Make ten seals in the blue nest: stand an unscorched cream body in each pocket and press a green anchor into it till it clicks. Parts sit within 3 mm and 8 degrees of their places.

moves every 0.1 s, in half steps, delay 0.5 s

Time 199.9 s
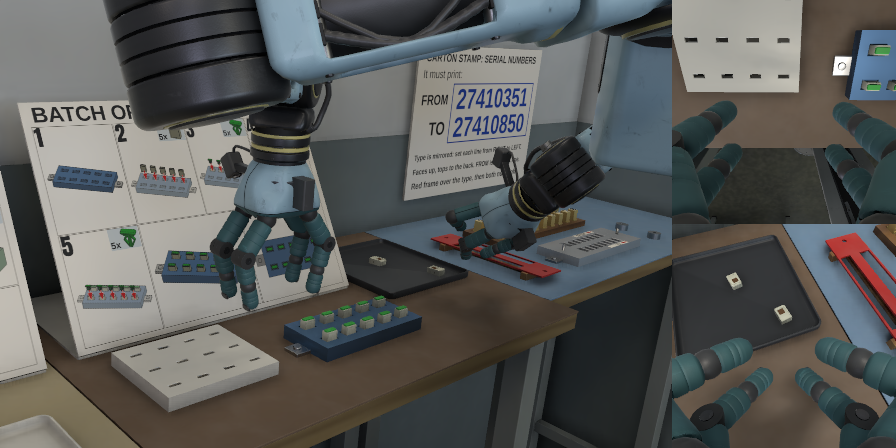C516 R558575510469564570592500540037t519474611i519527611m481517631r481483631e624518525 L485569430500600500573500568068t518543631i519458631m481458631r481542631e483503354

L502498499501498502500
hold
hold
L501500497500500500500
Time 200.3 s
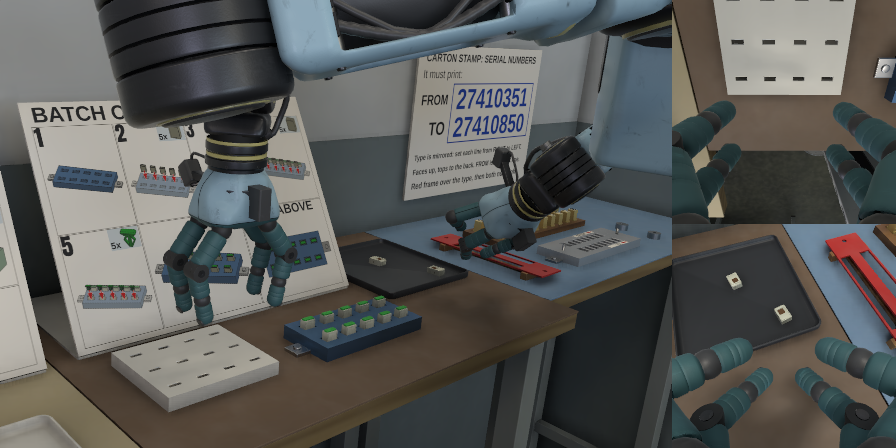C516 R558575510469564570592500540037t519474611i519527611m481517631r481483631e624518525 L480570425500600500573500568069t518543631i519458631m481458631r481542631e484503350

hold
hold
hold
hold
hold
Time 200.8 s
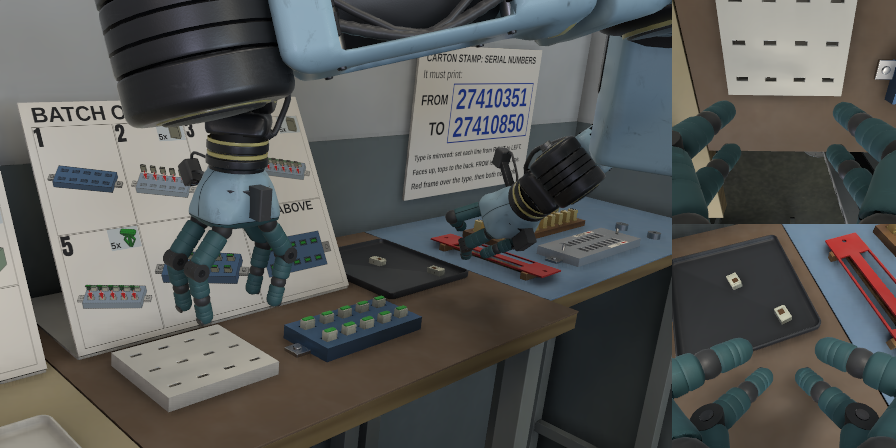C516 R558575510469564570592500540037t519474611i519527611m481517631r481483631e624518525 L480570425499600500572500569069t518543631i519458631m481458631r481542631e484503350

hold
hold
hold
hold
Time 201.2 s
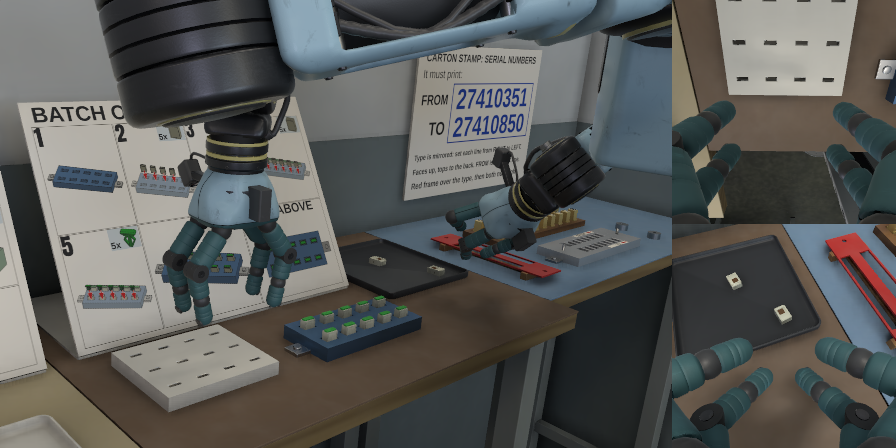C516 R558575510469564570592500540037t519474611i519527611m481517631r481483631e624518525 L480570425500600500573500569069t518543631i519458631m481458631r481542631e484503350

hold
hold
hold
hold
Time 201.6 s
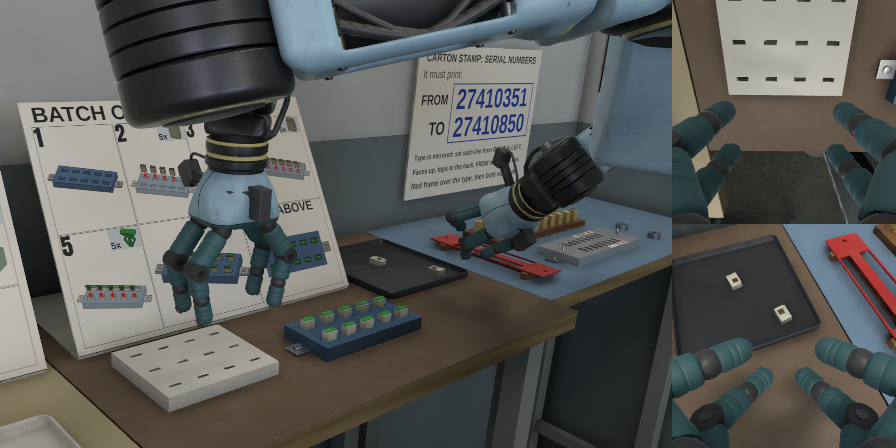C516 R558575510469564570592500540037t519474611i519527611m481517631r481483631e624518525 L480570425500600500573500569069t518543631i519458631m481458631r481542631e484503350

done
